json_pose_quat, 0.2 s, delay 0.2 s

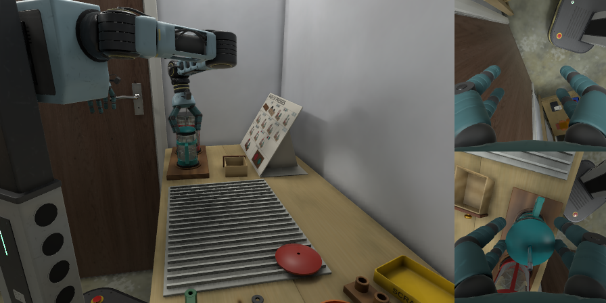R 426 -173 940, -17 -20 -97, -75 66 0, 64, tips 19 -40 131, 19 40 131, -19 43 131, -19 -43 131. L 383 203 999, 0 0 -100, -97 -26 0, 80, tips 19 48 131, 19 -48 131, -19 -48 131, -19 48 131. Base. Camera -480 -764 1201, 86 40 -32, 42 -91 -1
{"right": {"position": [0.426, -0.173, 0.940], "rotation": [0.118, 0.410, -0.902, 0.055], "gripper": 0.064, "thumb": [0.019, -0.040, 0.131], "index": [0.019, 0.040, 0.131], "middle": [-0.019, 0.043, 0.131], "ring": [-0.019, -0.043, 0.131]}, "left": {"position": [0.383, 0.203, 0.999], "rotation": [0.001, -0.794, 0.608, 0.001], "gripper": 0.080, "thumb": [0.019, 0.048, 0.131], "index": [0.019, -0.048, 0.131], "middle": [-0.019, -0.048, 0.131], "ring": [-0.019, 0.048, 0.131]}, "base": [0.000, 0.000, 0.000]}

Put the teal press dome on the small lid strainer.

{"right": {"position": [0.426, -0.172, 0.932], "rotation": [0.118, 0.410, -0.902, 0.056], "middle": [-0.019, 0.003, 0.121], "ring": [-0.019, -0.002, 0.121]}, "left": {"rotation": [0.002, -0.794, 0.608, 0.001]}}
